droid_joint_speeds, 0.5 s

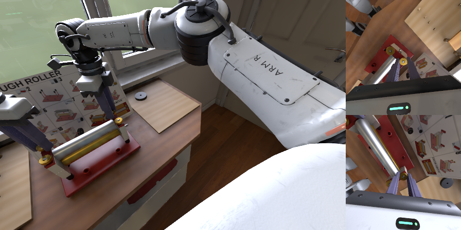R joints 107 -1 -114 50 -61 83 162, 572 -19 1014, 0 0 -100, 89 -45 0, 27. L joints 103 36 -98 84 100 -90 -160, 524 196 1015, 0 0 -100, 47 88 0, 26. Torso joints 390. Head -30 45. Camera 141 -41 1362, 61 -35 -71, -50 -87 0

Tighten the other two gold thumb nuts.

[-0.02, 0.01, 0.04, 0.00, -0.04, 0.02, -0.37, 0.67, 0.04, -0.01, -0.06, 0.00, 0.04, 0.03, 0.37, 0.68, 0.000, 0.00, 0.00]
